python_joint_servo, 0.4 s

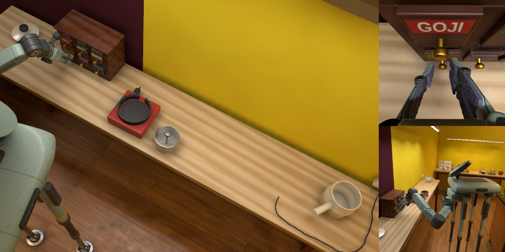R joints -69 92 60 120 93 86 -35, 727 31 76, 54 -17 -82, -30 -96 0, 30. Torso joints 552. Base. Camera -261 -571 1377, 51 -1 -86, 19 -97 12
arm.servo_j([-1.198, 1.609, 1.052, 2.100, 1.621, 1.502, -0.612])
arm.gripper.move(0.030)
torso.move(0.552)
base.move(0.000, 0.000, 0.000)

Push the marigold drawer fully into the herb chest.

arm.servo_j([-1.190, 1.610, 1.058, 2.090, 1.628, 1.498, -0.610])
